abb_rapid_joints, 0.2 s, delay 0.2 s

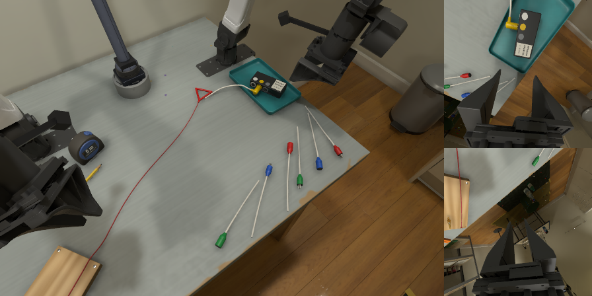R joints 6 -3 92 52 84 29, 424 -220 1020, 60 18 -78, 22 90 38, 26. L joints -14 15 94 81 86 7, 309 343 908, -15 -12 -98, -36 93 -5, 64. Camera 641 -152 1390, -44 33 -83, 59 81 1
T_ROB_R: MoveAbsJ [6.2,-3.0,92.1,52.3,83.7,29.0], vmax, fine, tool0;
T_ROB_R: g_MoveTo 25.6;
T_ROB_L: MoveAbsJ [-14.0,14.6,93.9,81.5,85.6,6.6], vmax, fine, tool0;
T_ROB_L: g_MoveTo 64.4;

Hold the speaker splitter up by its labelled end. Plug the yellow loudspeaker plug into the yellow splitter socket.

T_ROB_L: MoveAbsJ [-14.2,12.5,93.4,81.1,85.5,6.5], vmax, fine, tool0;
